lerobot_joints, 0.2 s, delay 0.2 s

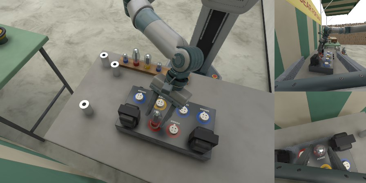R joints 85 15 -87 72 -119 84 -105, 812 -87 137, 40 -12 -91, -29 -96 0, 59. L joints 31 40 4 82 117 -83 125, 661 340 253, 32 -94 -7, -94 -33 11, 128. Torso joints 652. Base. Camera 1045 -39 701, -47 -25 -85, -44 90 -2
{"right_j1.pos": 85.2, "right_j2.pos": 15.2, "right_j3.pos": -86.6, "right_j4.pos": 72.1, "right_j5.pos": -119.3, "right_j6.pos": 83.5, "right_j7.pos": -105.0, "right_grip.pos": 46, "left_j1.pos": 31.2, "left_j2.pos": 39.6, "left_j3.pos": 4.2, "left_j4.pos": 82.3, "left_j5.pos": 116.7, "left_j6.pos": -83.2, "left_j7.pos": 124.8, "left_grip.pos": 100, "t1.pos": 652.4, "forward.pos": 0.0, "left.pos": 0.0, "turn_left.pos": 0.0}

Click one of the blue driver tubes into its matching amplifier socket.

{"right_j1.pos": 91.8, "right_j2.pos": 15.0, "right_j3.pos": -84.2, "right_j4.pos": 71.8, "right_j5.pos": -114.4, "right_j6.pos": 89.0, "right_j7.pos": -107.3, "right_grip.pos": 46, "left_j1.pos": 31.2, "left_j2.pos": 39.6, "left_j3.pos": 4.2, "left_j4.pos": 82.3, "left_j5.pos": 116.7, "left_j6.pos": -83.2, "left_j7.pos": 124.7, "left_grip.pos": 100, "t1.pos": 652.4, "forward.pos": 0.0, "left.pos": 0.0, "turn_left.pos": 0.0}
